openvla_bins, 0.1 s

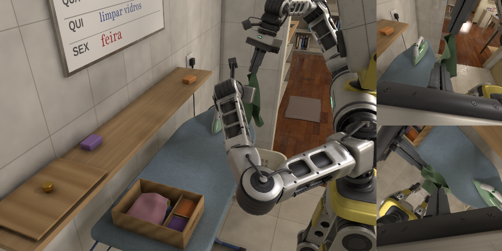R 223 -192 1057, -26 88 38, -54 -47 70, 2. L 176 -111 1026, 34 -10 94, 92 23 -31, 2. Base. Camera 1653, -2 -87 -50

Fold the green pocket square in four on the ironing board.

128 128 129 126 117 127 7 127 126 124 120 127 131 7 128 128 128
